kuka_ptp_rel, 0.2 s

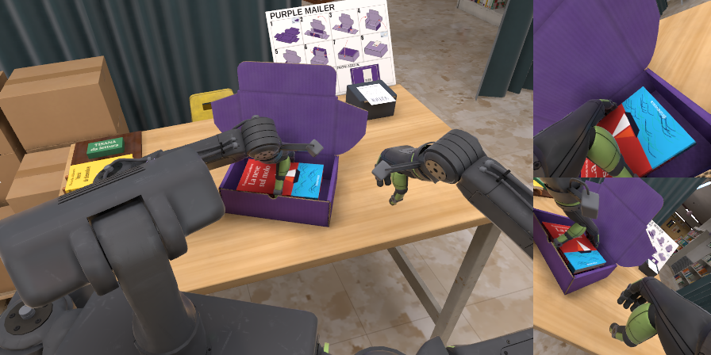R joints 95 69 -73 116 82 -67 26, 481 -247 913, 13 6 -99, 91 40 14, 35, tips 15 22 124, 21 72 126, 4 71 125, -13 71 122, -28 74 109. L joints 86 13 -73 90 51 -93 67, 550 -14 852, 0 0 -100, -100 4 0, 96, tips 17 23 117, 21 -111 121, 5 -107 125, -12 -107 121, -28 -104 102. Torso joints 222. Base. Camera -144 -157 1461, 74 20 -64, 21 -98 -6

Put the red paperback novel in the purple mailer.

R: GRIP(34.6)
L: PTP_REL {A1 -2.13, A2 0.31, A3 -1.04, A4 0.57, A5 -1.88, A6 1.37, A7 0.76}
L: SET_little({little_x 0.0, little_y -1.2, little_z -0.7})
